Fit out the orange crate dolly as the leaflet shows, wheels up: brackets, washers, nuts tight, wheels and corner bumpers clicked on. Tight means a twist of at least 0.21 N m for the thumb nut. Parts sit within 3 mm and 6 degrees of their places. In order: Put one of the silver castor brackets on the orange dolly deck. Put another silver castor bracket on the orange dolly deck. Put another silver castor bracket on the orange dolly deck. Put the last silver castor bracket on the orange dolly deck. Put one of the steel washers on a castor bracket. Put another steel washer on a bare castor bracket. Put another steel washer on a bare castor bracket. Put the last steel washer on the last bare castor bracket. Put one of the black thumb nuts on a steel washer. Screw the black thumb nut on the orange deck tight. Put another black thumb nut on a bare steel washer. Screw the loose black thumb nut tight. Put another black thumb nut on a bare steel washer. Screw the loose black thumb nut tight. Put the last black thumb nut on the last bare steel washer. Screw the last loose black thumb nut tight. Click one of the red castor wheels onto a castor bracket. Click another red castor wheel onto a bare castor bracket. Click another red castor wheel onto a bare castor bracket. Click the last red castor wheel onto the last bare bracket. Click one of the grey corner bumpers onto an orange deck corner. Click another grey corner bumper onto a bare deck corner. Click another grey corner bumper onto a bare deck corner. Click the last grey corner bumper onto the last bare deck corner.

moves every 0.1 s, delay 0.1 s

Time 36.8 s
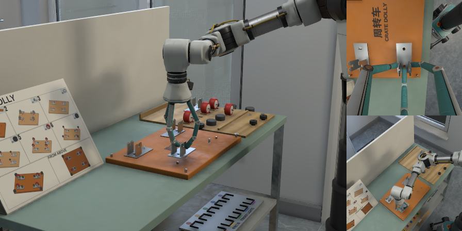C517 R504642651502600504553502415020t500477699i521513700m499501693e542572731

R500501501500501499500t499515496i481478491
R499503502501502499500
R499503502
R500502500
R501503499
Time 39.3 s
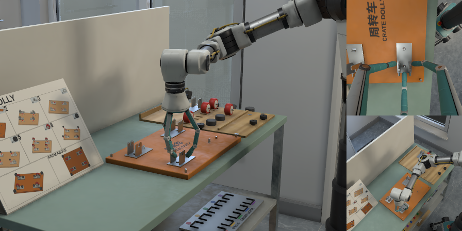C517 R503650652504600504552502415045t500466699i529517700m483510696e543575730

R501493499
R501481499m497501501
R499469504500505500500
R495460513500512501500m499501500
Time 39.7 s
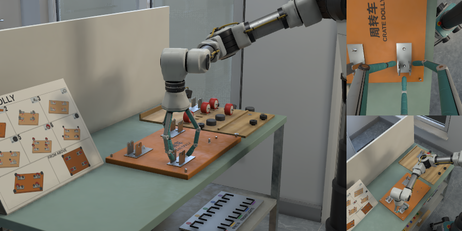C517 R503648652504600504552502415053t500466699i529517699m472516699e543574730

R488462527500525501500t500499500i501500500m499501500
R480471544501539502500m499501500e503488531
R473482557501551502500e507492537
R470490564501558502500e510495539
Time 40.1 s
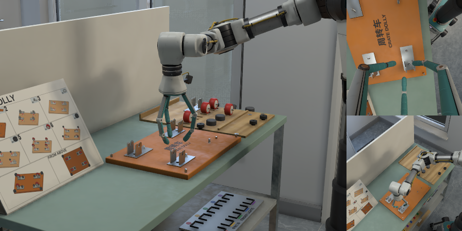C517 R500637658503600503532502405055t500466699i530517699m471517699e543570736

R469495567501561503500
R468497568501562503500
R468499569501563503500
R468499568501563502500
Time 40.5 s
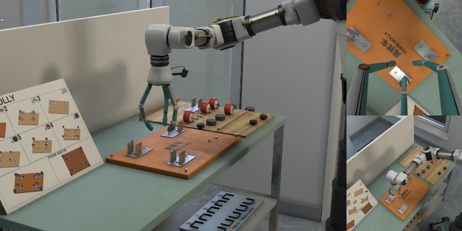C517 R489635679502600502467503406055t500466699i530517699m471517699e546569748

R468499569501563502500
R468499569501563502500
R468498568500563502500e507494517
R468498568500563502500
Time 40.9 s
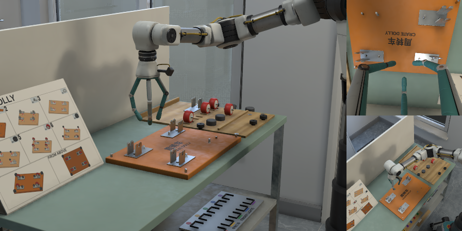C517 R478635701502600501414502449055t500466699i530517699m471517699e549569756

R469498567500561502500
R470499565500559502500
R475503555500550502500
R483509539501537501500
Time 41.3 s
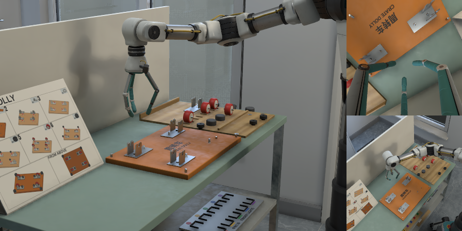C517 R467635723501600500401501514055t500466699i530517699m471517699e551567760

R490511523501522501500
R497508510501511501500
hold
hold
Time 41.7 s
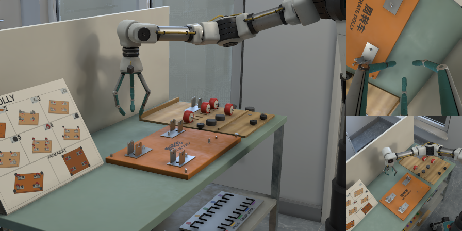C517 R461638733500600500411500546055t500466699i530517699m471517699e550568759

hold
hold
B500500499
R501498499 B499499493
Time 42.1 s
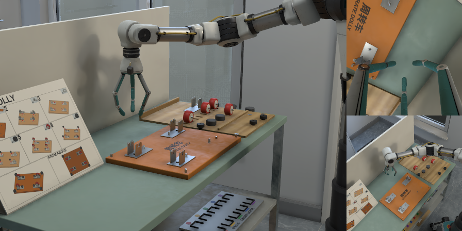C517 R461639733500600500412500547055t500466699i530517699m471517699e551568759

B499498480
B498496465
B497494452
B496492442
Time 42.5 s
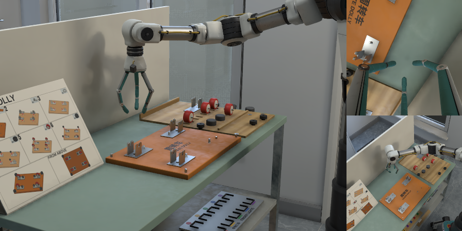C517 R465638744500600501415499552055t500466699i530517699m471517699e556568766

B496491434
B495491429
B495491427
B495491429
